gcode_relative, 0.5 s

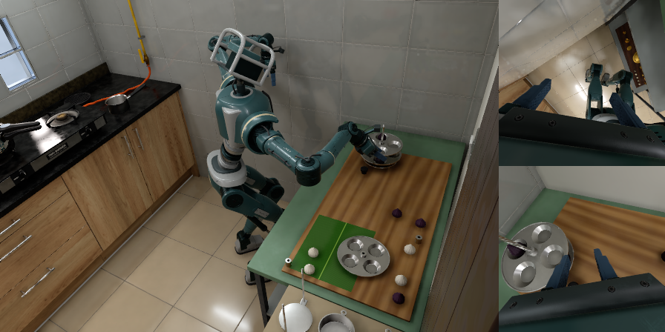R 507 -381 144, 70 -12 -71, -18 -98 -1, 45. L 251 299 267, 0 0 -100, 0 -100 0, 110. Base. Camera -265 -1489 1143, 15 78 -61, 95 -27 -12

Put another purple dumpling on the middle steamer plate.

T1 G91 G1 X-27.1 Y-108.1 Z-13.2 A-0.2 B0.1 C10.3 S45.2
